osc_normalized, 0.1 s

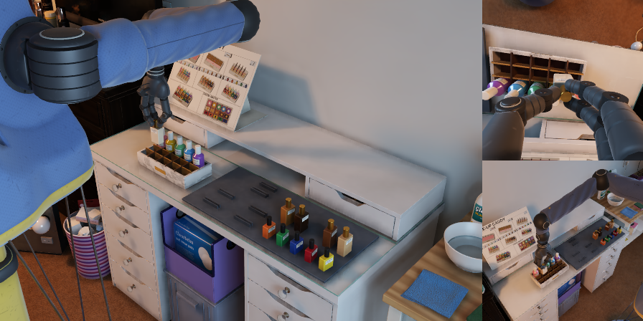R 741 150 193, 0 7 -100, 9 99 7, 4, tips 0 -14 176, 15 13 178, -15 12 178. Base. Camera -639 -1132 1136, 71 48 -51, 55 -83 -1

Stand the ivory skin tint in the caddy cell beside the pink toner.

[0.018, 0.062, -0.047, -0.001, 0.006, -0.050, 1.00, 0.000, 0.000, 0.000, 0.000, 0.000, 0.000, 0.000, 0.000, 0.000, 0.000, 0.000, 0.000]
